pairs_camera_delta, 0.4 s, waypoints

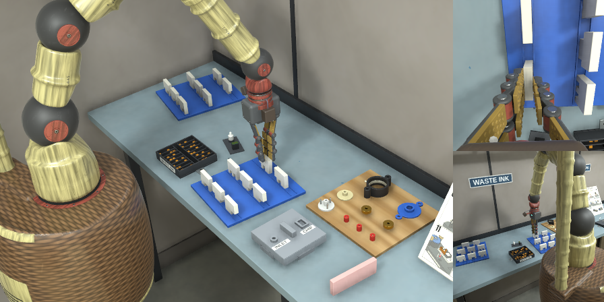R 106 7 1917, 10 82 57, -87 35 -35, 11. Base. Camera 1171, -9 -82 -57

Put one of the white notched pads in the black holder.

position x=-9 y=-36 z=-22 rotation rx=-0.6 ry=-5.2 rz=-3.5 grip=-4 | base forward=+0 left=+0 turn_left=+0.0
